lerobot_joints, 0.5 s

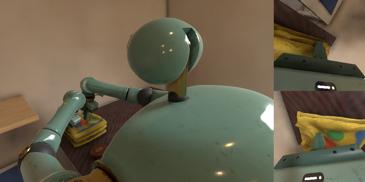R joints 88 1 -56 50 84 -107 -33, 691 -45 67, 32 9 -94, -91 -26 -33, 0. L joints 82 4 -61 64 65 -111 11, 695 73 60, 55 18 -82, 77 26 58, 0. Torso joints 274. Base. Camera -72 265 487, 69 -64 -35, -70 -72 -6
{"right_j1.pos": 87.8, "right_j2.pos": 1.4, "right_j3.pos": -56.1, "right_j4.pos": 49.5, "right_j5.pos": 83.8, "right_j6.pos": -106.5, "right_j7.pos": -33.2, "right_grip.pos": 0, "left_j1.pos": 82.4, "left_j2.pos": 4.2, "left_j3.pos": -61.4, "left_j4.pos": 64.0, "left_j5.pos": 64.5, "left_j6.pos": -111.1, "left_j7.pos": 11.4, "left_grip.pos": 0, "t1.pos": 273.5, "forward.pos": 0.0, "left.pos": 0.0, "turn_left.pos": 0.0}

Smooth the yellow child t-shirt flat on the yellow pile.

{"right_j1.pos": 88.3, "right_j2.pos": 1.2, "right_j3.pos": -55.9, "right_j4.pos": 49.3, "right_j5.pos": 84.2, "right_j6.pos": -107.2, "right_j7.pos": -33.0, "right_grip.pos": 0, "left_j1.pos": 82.6, "left_j2.pos": 4.1, "left_j3.pos": -61.1, "left_j4.pos": 64.0, "left_j5.pos": 65.0, "left_j6.pos": -111.4, "left_j7.pos": 11.1, "left_grip.pos": 0, "t1.pos": 273.3, "forward.pos": 0.1, "left.pos": 0.0, "turn_left.pos": 0.0}
